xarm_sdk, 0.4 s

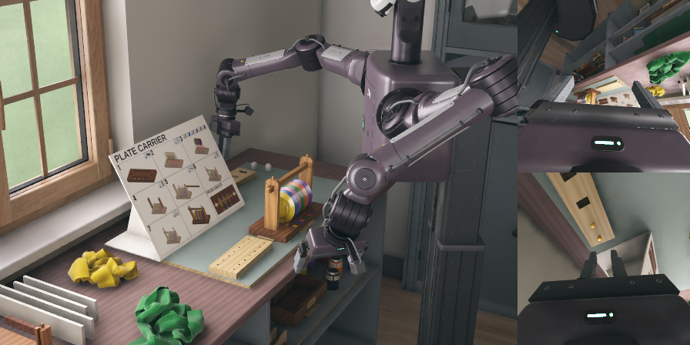R 528 -566 146, 10 9 -99, -61 79 1, 26. L 259 364 240, 15 -55 -82, 96 27 0, 110. Base. Camera 387 1724 973, 1 -93 -36, -100 -1 0
right.set_servo_cartesian([528.3, -565.8, 146.4, 179.5, 8.0, -142.1])
right.set_gripper_position(199)
left.set_servo_cartesian([258.5, 364.3, 240.3, -180.0, 34.7, 105.6])
left.set_gripper_position(850)
base.move(0.0, 0.0, 0.0)

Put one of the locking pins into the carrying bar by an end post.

right.set_servo_cartesian([533.4, -576.8, 82.2, 179.8, 8.4, -143.2])
left.set_servo_cartesian([258.7, 364.3, 239.5, -180.0, 34.8, 105.5])
base.move(0.0, -0.1, 0.0)
